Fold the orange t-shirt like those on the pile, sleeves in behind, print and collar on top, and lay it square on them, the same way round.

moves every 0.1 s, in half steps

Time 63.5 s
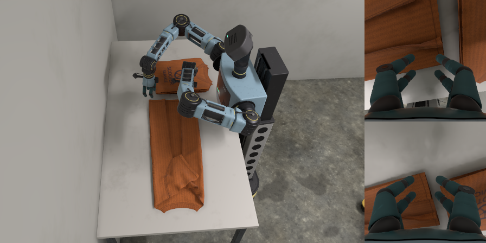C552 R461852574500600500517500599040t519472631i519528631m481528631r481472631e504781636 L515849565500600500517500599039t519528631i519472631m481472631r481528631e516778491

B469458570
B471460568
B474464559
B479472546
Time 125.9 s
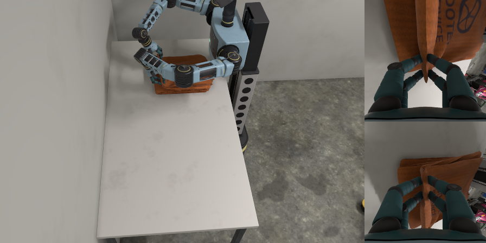C552 R471848643546589506588454512002t517490630i519508631m481510632r481492631e488780701 L477848596546589506588454512001t520508631i519491631m481491630r481510632e509786542

R478528499503500482500 L480526497501500482500
R480528497503500482500r500538471 L480526499501500482500
R482526497503500484500 L482526499501500482500
R486524497501500486500 L484524499503500484500
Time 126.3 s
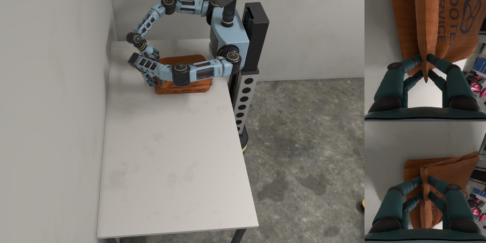C552 R467853642555583508582444511002t517490630i519508631m481510632r481492631e486786693 L473853595555583508582444511001t520508631i519491631m481492630r481510632e505791549

R488520499501500488500 L488522499503502486500
R490518499501500488500 L492518500503502490500
R492514500503500490500 L494514500500500492500
R496512500500500492500 L496512498500500492500
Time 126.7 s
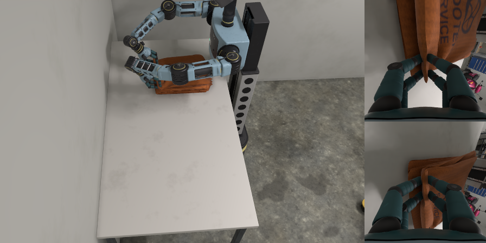C552 R465856642562578508577437510002t518490630i519508632m481510632r481492631e486792687 L471856595562578509577438510001t520508631i519491631m481492630r481510632e504796555

R498510500 L496510500
R498508500500500498500
hold
hold
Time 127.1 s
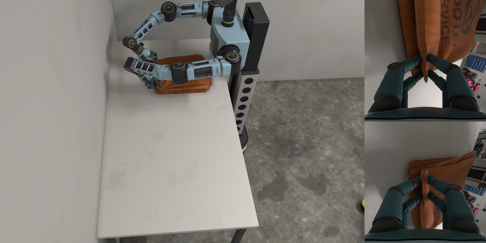C552 R465857642564576508576436510002t518490630i519509632m481510632r481492631e486794684 L471857595564577509576436510001t519508631i519491631m481492630r481511632e503797558

L500504498
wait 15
Rt501522488i500466475m500466476r500533477 L500504498500500500500t499477485i500534476m500532478r500465475
Rt501504497i500488492m500488492r500511493 Lt499496495i500512492m500510493r500487491
Rt501483501i500516499m500514499r500484500 Lt499518500i500485500m500484501r500514499
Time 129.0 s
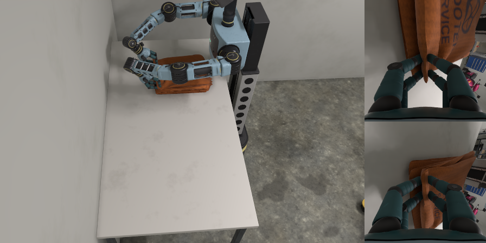C552 R464857642564576509576436510004t518490630i519509631m481511632r481491631e486794684 L471857595564576509576436510002t519510631i519491630m481491630r481511632e503797559

Rt501477501i500524500m500522500r500476501 Lt499523500i500476501m500475501r500522499
Rt500475501i500527500m500526500r500473500 Lt499525501i500472501m500473501r500524500
Rt500476501m500518500r500475500 Lt500514500i500474500m500474500
Rt500480500i500507500m500507500r500478499 Lt500504500i500477500m500477500r500506500
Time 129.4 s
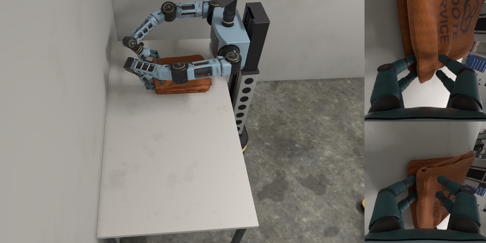C552 R465856642564577509576436510039t519475630i519531631m481530631r481476630e486793684 L471857595564577509576436510040t518533631i519477630m481477630r481531631e503797558

Rt500481500i500501500r500480499 Lt500499500i500478500m500478500
Rt500482500i500498500m500498500r500481500 Lt500498500i500479500m500479500r500498500
Rt500482501i500498500r500481500 L496510500i500479500m500479501
R496512500t500482501r500482501 Li500479501m500478501
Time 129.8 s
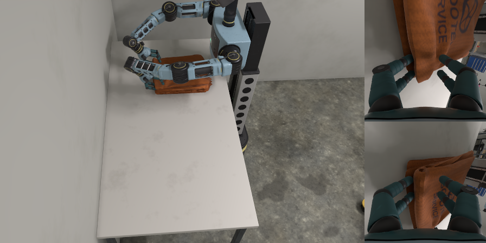C552 R465856642563577508576436510049t519469629i519534631m481534631r481469629e486793684 L471856595563577509576436510047t518534631i519470629m481471629r481534631e503797559

Rt500482501r500482501 L496510500i500479501m500478501
R502504500t500498501i500497500m500497500r500495502 L500500500i500494501m500496501
Rt500519499i500484497m500484497r500522499 L506490500i500509501m500511501
R508488500t500532496i500469491m500469491r500541493 L508488500t500496499i500509501m500509501r500494499
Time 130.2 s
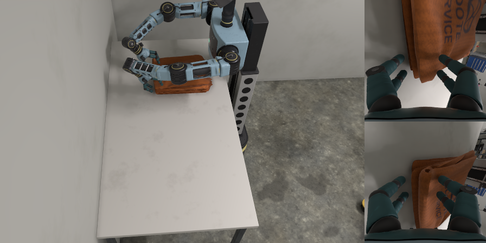C552 R464857642564577508576436510056t519458631i519530631m481530631r481459630e486793685 L470857595564577509576436510063t518533631i519454631m481455631r481533631e503797558

R504490500t500505500i500503500m500503500r500506500 L504490500t500485497i500525499m500523499r500477495
R500492500t500497501i500512502r500496501 L500492500500500502500t500501500i500505500m500505500r500501500
R500490500 L500492500t500504501i500504500m500504500
R500490500500500502500 L502490500m500498500r500512502
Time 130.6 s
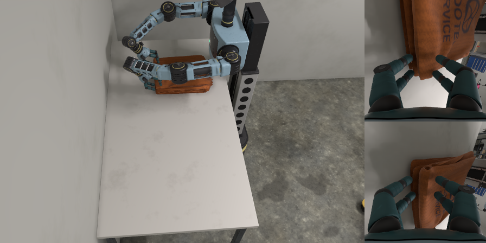C552 R464856642564577508576436510043t519468631i519527630m481527630r481471630e486793685 L470856595563577509576436510042t518527630i519469631m481468631r481523630e503796558

R502488500 L502490498
R500490500 L500488500500500502500
R500490502500500502500 L500490500
R498490500500500504500 L498488500498500504500
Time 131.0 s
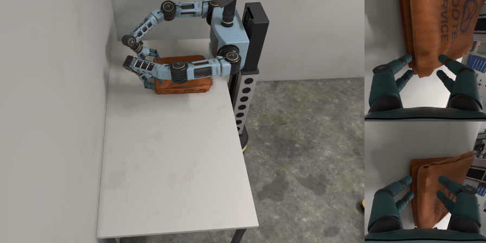C552 R463854642563577508577437510049t519467631i519533631m481532631r481467631e486792685 L469854595562578509577437510050t518533631i519467631m481467631r481533631e503795558

R496488500 L496488498
R492486500500500506500 L492486498500500506500
R490484499500500508500 L490484499500500508500
R486484499499500510500 L486484499499500510500
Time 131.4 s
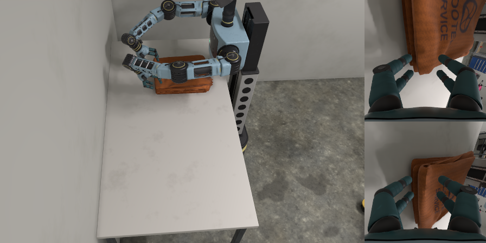C552 R462852642560579508579439510049t519467631i519533631m481532631r481467631e486790685 L468852594560579508579439510050t518533631i519467631m481467631r481533631e503794557

R486482499497500510500 L486482499499500510500
R484482499497500512500 L486482497499500512500
R486480499497500512500e498492498 L486480497499500512500e500478500
R488478499499500514500e502476502 L488480497497500514500
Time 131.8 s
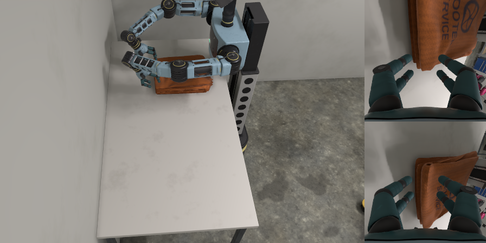C552 R459850641556583507582444511049t519467631i519533631m481532631r481467631e486788686 L465850594556583508582444511050t518533631i519467631m481467631r481533631e503791557

R490478499499500514500 L490478497497500514500
R492476500499500514500 L492476500497500514500
R494476500497500514500 L494476500499500514500
R496474500497500516500 L494474500499500516500
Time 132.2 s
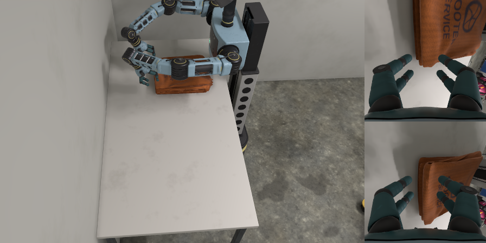C552 R456846641548587507587451511049t519467631i519533631m481533631r481467631e486783688 L463846594548587506587451511050t518533631i519467631m481467631r481533631e504786555

R496472500497500516500 L494474500499498516500
R496472500499500518500 L496470500499500518500
R496470500499500518500 L498470498497500518500
R496470500499500520500 L498468498497500520500
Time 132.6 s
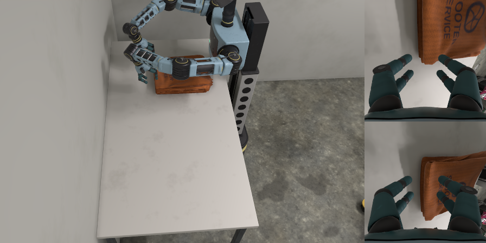C552 R455841641539592506591460512049t519467631i519533631m481533631r481467631e487778692 L461841594539592505591460512050t518533631i519467631m481467631r481533631e505782551

R498468500497500520500 L498468498497500520500
R498468500497500520500 L498468500499500520500
R500470500497500518500 L500472500499500518500
R500476500497500514500 L500476500499500514500
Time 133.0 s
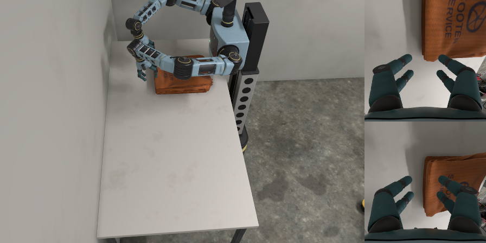C552 R454836641528596504595471513049t519467631i519533631m481533631r481467631e489773696 L460836594528596504595471512050t518533631i519467631m481467631r481533631e508778547

R502484500499500510500 L502482500499500510500
R502490500 L502490500500500506500
L502496500
hold
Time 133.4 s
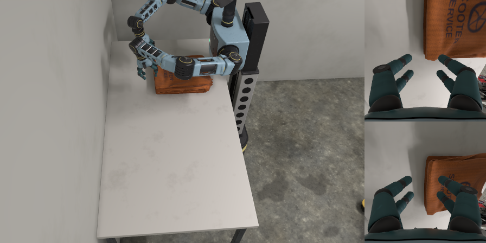C552 R454834641524597503596476513049t519467631i519533631m481533631r481467631e490771697 L460834593524597503596476513050t518533631i519467631m481467631r481533631e509776546

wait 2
R504496502500500502500t500493500i500507500m500508500r500493500 L504496500t500507500i500493500m500493500r500507500
R506494502t500481500i500519500m500519500r500481500 L506494500t500519500i500481500m500481500r500519500
R508490502t500470500i500530500m500530500r500470500 L508490500500500502500t500530500i500470500m500470500r500530500
R512486501500500504500t500474500i500528500m500527500r500472500 L512486503500500504500t500526500i500473500m500473500r500528500
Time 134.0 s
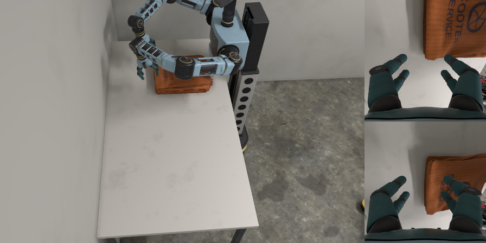C552 R454834641523597503596476513071t519456631i519543632m481543631r481457631e490770698 L460834593524597503596476513071t518544632i519457632m481457631r481542632e509776546

R516478501 L516478503500500506500
R520472501500500506500m500509499 L520472501500500506500t500506499
R524466503498500508500t500498500 L524466501498500508500
R526462503497500510500 L526462501498500508500m500499500
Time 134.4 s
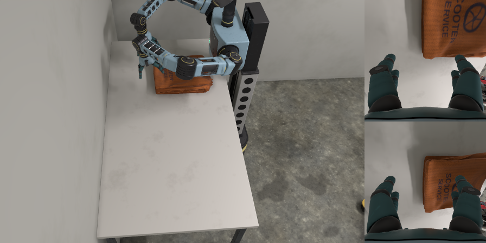C552 R457829641520598503597480513112t519434631i519566631m481566631r481434631e491767701 L463829594520598503597480513112t518566631i519434631m481435631r481566631e511773543

R528460504499500510500 L528460504498500508500
R528458504500500508500 L528458504500500508500
R528458502500500508500 L530458504499500510500
R528458502500500508500 L530456502499500510500
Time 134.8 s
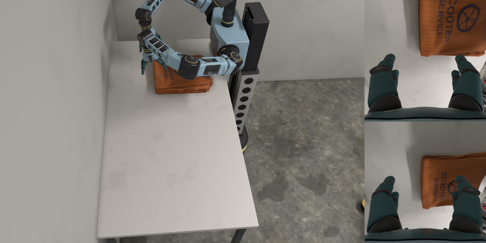C552 R461823642514599502598485513112t518434631i519566631m481566631r481433631e494763705 L467823594514599502598485513112t518566631i519434631m481434631r481566631e514769540

R530456502499500510500 L530458504499500510500
R530456504499500510500 L530456504500500508500
R530456504498500508500 L530458504500500508500
R530458504498500508500 L528456502498500508500
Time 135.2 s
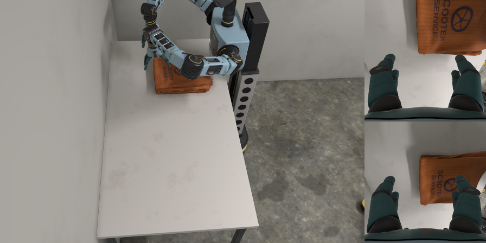C552 R465816642508600501599491513112t518434631i519566631m481566631r481433631e497759709 L472816595509600502599491513112t518566631i519434631m481434631r481566631e518766537

R530458504500500508500 L528458502498500508500
R528458504500500508500 L528458504498500508500
R526462503500500508500 L528464504500500508500
R524468503500500508500 L524466503500500508500
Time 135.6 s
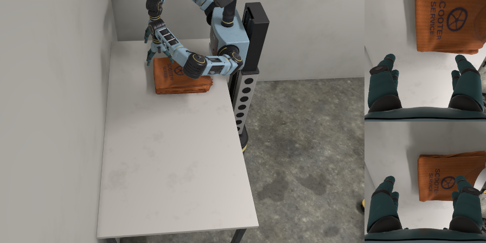C552 R470809643504600500599496513112t518434631i519566631m481566631r481433631e501756712 L476809595504600500599496513112t518566631i519434631m481434631r481566631e521762535

R520472501e514482505 L520472501500500506500
R516478501500500504500 L516478501500500504500
R510484501 L510484501
R508490500500500502500 L508490500500500502500
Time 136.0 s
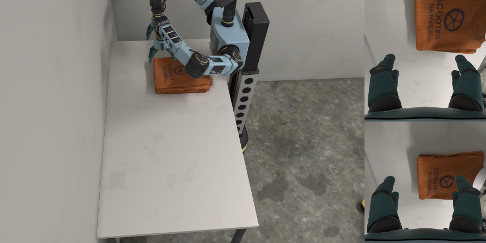C552 R472805643500600500599500513112t518434631i519566631m481566631r481433631e503753713 L479805596500600500599500513112t518566631i519434631m481434631r481566631e522761534

hold
hold
hold
hold
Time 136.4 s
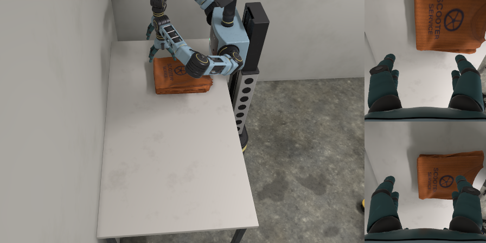C552 R473804643500600500599500513112t518434631i519566631m481566631r481433631e503753713 L479804596500600500599500513112t518566631i519434631m481434631r481566631e523760534

B498500500
B490500500
B479500500
B467500500
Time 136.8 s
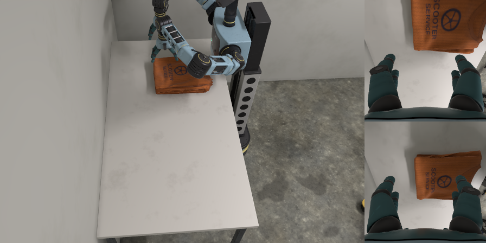C552 R477805644500600500599500513112t518434631i519566631m481566631r481433631e507753714 L484805596500600500599500513112t518566631i519434631m481434631r481566631e527760534

B457500501
B448500501
B442500500
B436500500
